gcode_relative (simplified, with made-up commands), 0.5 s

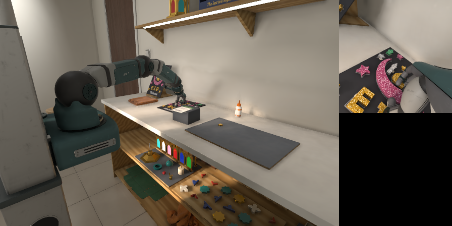R 788 330 7, -3 19 -98, 99 14 0, 21, tips 17 22 107, 18 71 108, 6 44 67. Base. Camera -72 -582 379, 61 73 -32, 76 -65 -2

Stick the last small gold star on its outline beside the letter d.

G91 G1 X-0.6 Y-9.7 Z27.2 A-0.5 B-0.2 C0.0 S13.1
M100 (thumb) 1.1 4.9 0.0
M100 (index) 0.3 -5.1 -0.3
M100 (middle) 0.0 0.0 5.3
